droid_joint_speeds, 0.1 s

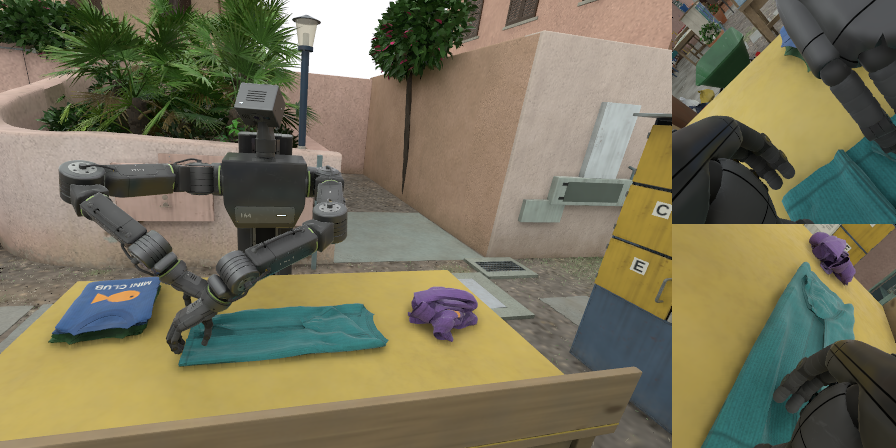R joints 102 58 -120 113 117 -39 -50, 455 -156 827, 0 2 -100, 8 100 2, 34, tips 13 16 105, 18 63 105, 3 63 105, -11 63 102, -24 64 92. L joints 84 -2 -96 54 111 -50 -41, 571 -155 826, 0 -2 -100, -5 100 -2, 34, tips 13 -16 104, 18 -62 105, 3 -62 105, -11 -63 103, -23 -65 92. Torso joints 632. Base. Camera 1211 4 1329, -92 21 -32, 19 98 7

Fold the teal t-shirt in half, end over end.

[-0.11, -0.05, -0.01, -0.06, -0.03, 0.08, -0.05, 0.57, 0.000, 0.000, 0.000, 0.000, 0.000, 0.000, 0.000, 0.000, 0.000, 0.000, 0.000, 0.000, 0.000, 0.000, 0.000, -0.08, -0.01, -0.01, -0.04, -0.02, 0.04, -0.06, 0.58, 0.000, 0.000, 0.000, 0.000, 0.000, 0.000, 0.000, 0.000, 0.000, 0.000, 0.000, 0.000, 0.000, 0.000, 0.000, 0.000, 0.000, 0.000, 0.00]
